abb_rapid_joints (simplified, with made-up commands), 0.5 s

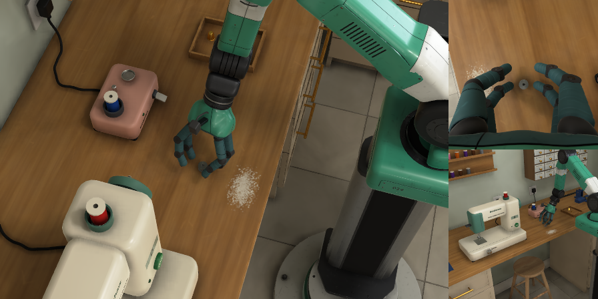R joints 96 49 120 80 30 -69, 141 -440 45, 48 -12 -87, -24 -97 0, 37, tips 18 -26 146, 18 26 147, -18 26 146, -18 -26 146. Torso joints 937. Camera 799 -199 1268, -49 -14 -86, -28 96 1
MoveAbsJ [95.5,49.3,120.2,80.4,29.9,-69.1], v10, fine, tool0;
g_MoveTo 36.8;
Set_thumb [18.4,-26.3,146.2];
Set_index [18.4,26.5,146.6];
Set_middle [-18.4,26.1,146.4];
Set_ring [-18.4,-26.2,146.0];
Set_torso [937.0];

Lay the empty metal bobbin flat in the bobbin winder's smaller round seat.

MoveAbsJ [95.5,50.6,119.9,82.2,29.7,-71.1], v20, fine, tool0;
g_MoveTo 37.1;
Set_thumb [18.4,-26.9,146.2];
Set_index [18.4,26.7,145.9];
Set_middle [-18.4,26.0,146.8];
Set_ring [-18.4,-26.8,146.1];
